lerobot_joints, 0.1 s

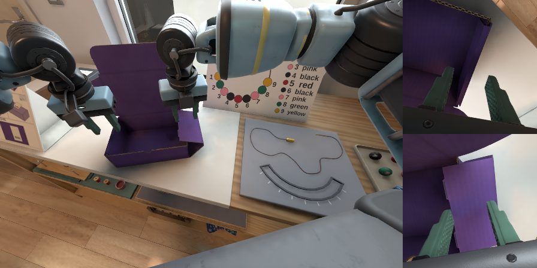R joints 139 17 -100 90 -81 83 -110, 546 -43 931, 13 0 -99, 2 -100 0, 45. L joints 138 38 -99 101 -84 86 -118, 544 183 930, 12 2 -99, -1 100 2, 43. Torso joints 332. Base. Head -13 49. Camera 214 -17 1229, 64 -14 -76, -22 -98 0
{"right_j1.pos": 139.1, "right_j2.pos": 17.4, "right_j3.pos": -100.1, "right_j4.pos": 90.2, "right_j5.pos": -81.1, "right_j6.pos": 82.8, "right_j7.pos": -109.7, "right_grip.pos": 41, "left_j1.pos": 137.9, "left_j2.pos": 38.4, "left_j3.pos": -98.6, "left_j4.pos": 101.0, "left_j5.pos": -84.4, "left_j6.pos": 86.5, "left_j7.pos": -117.5, "left_grip.pos": 39, "t1.pos": 331.8, "forward.pos": 0.0, "left.pos": 0.0, "turn_left.pos": 0.0, "pan.pos": -12.6, "tilt.pos": 49.2}

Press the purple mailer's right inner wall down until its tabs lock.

{"right_j1.pos": 139.0, "right_j2.pos": 17.8, "right_j3.pos": -99.8, "right_j4.pos": 89.9, "right_j5.pos": -78.9, "right_j6.pos": 84.3, "right_j7.pos": -108.1, "right_grip.pos": 73, "left_j1.pos": 137.3, "left_j2.pos": 37.9, "left_j3.pos": -98.5, "left_j4.pos": 100.6, "left_j5.pos": -84.7, "left_j6.pos": 85.9, "left_j7.pos": -119.7, "left_grip.pos": 39, "t1.pos": 331.8, "forward.pos": 0.0, "left.pos": 0.0, "turn_left.pos": 0.0, "pan.pos": -12.6, "tilt.pos": 49.2}
